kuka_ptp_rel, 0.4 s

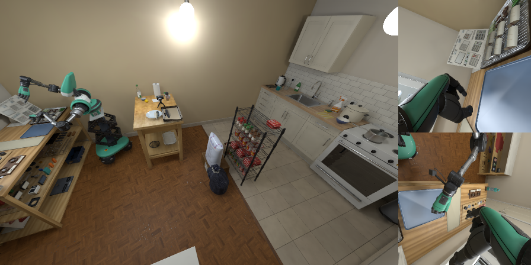R joints 124 10 -59 73 84 -98 -56, 536 33 1239, 69 -22 -69, -16 88 -44, 72, tips 15 -12 123, 15 105 124, 6 43 74, -10 40 66, -21 40 59. L joints 75 51 -64 119 39 -47 9, 589 63 955, 61 0 -79, -46 81 -36, 14, tips 16 -26 125, 15 -67 126, 7 -44 75, -10 -40 66, -22 -39 59. Torso joints 184. Base. Camera -381 2226 1978, -43 -64 -63, -85 52 5

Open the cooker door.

R: PTP_REL {A1 -0.05, A2 0.14, A3 0.04, A4 0.11, A5 0.03, A6 0.00, A7 -0.01}
L: PTP_REL {A1 0.04, A2 -0.13, A3 -0.03, A4 -0.04, A5 -0.06, A6 -0.10, A7 0.02}
L: GRIP(13.9)
SET_base({forward -30.6, left 29.1, turn_left 14.13})
